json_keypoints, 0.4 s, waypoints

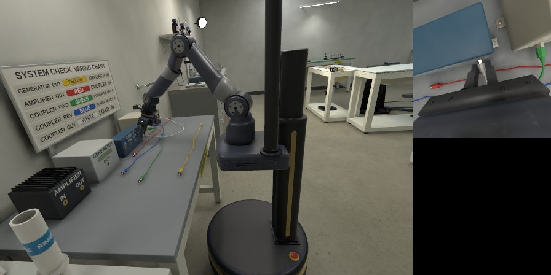R 623 -120 52, 44 0 -90, 0 -100 0, 19. Base. Camera 80 922 444, 15 -91 -38, -99 -11 -10
{"arm": {"points": [570.6, -120.4, 160.4, 623.0, -100.7, 52.5, 623.1, -139.4, 52.4]}, "base": [0.0, 0.0, 0.000]}

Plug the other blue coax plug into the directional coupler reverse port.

{"arm": {"points": [565.1, -120.1, 165.6, 617.5, -95.9, 57.8, 617.6, -143.7, 57.7]}, "base": [0.2, 0.0, 0.000]}
